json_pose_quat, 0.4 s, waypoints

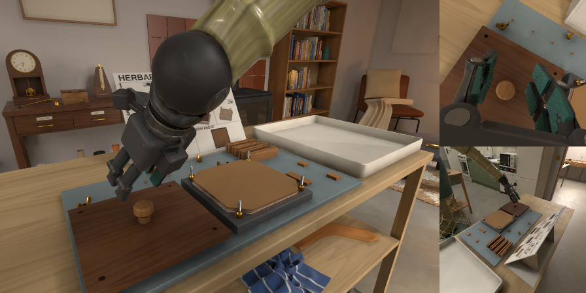R 907 173 943, 64 -3 -77, -4 -100 1, 52. Base. Camera 555 380 1140, 60 -72 -34, -77 -64 1
{"arm": {"position": [0.907, 0.173, 0.943], "rotation": [0.011, 0.939, -0.017, 0.342], "gripper": 0.052}, "base": [0.000, 0.000, 0.000]}

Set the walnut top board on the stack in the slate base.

{"arm": {"position": [0.908, 0.172, 0.898]}}
